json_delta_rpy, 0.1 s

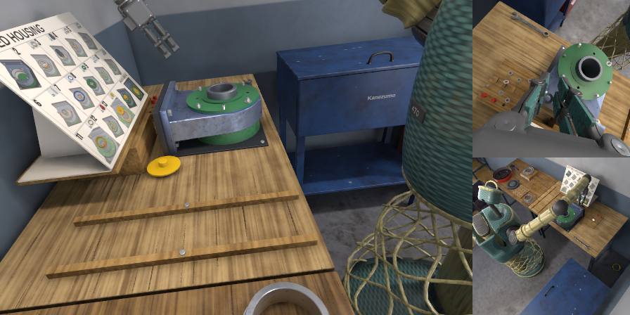R 791 -281 1090, -44 -22 -87, -43 90 -1, 19. Base. Camera 481 559 1266, 14 -82 -55, -99 -11 -9

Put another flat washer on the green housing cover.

{"arm": {"position": {"x": -13.8, "y": 17.2, "z": -6.2}, "rotation": {"roll": -0.1, "pitch": -0.1, "yaw": 2.7}, "grip": 0.12}}
